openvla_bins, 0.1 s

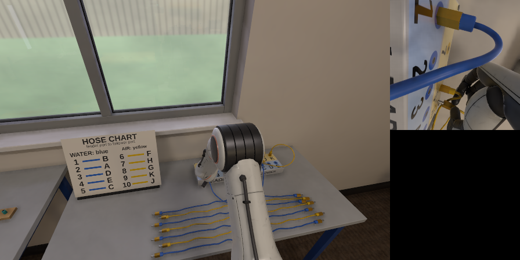R 196 148 1029, 82 11 56, -42 -55 72, 0, tips 21 52 156, 27 77 159, 9 64 88, -14 62 79, -31 60 72. Base. Camera 775, 0 -83 -56

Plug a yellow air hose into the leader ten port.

128 128 128 128 128 128 0 128 128 128 128 128 128 128 128 128 128 128 128 128 128 128 128 128 128
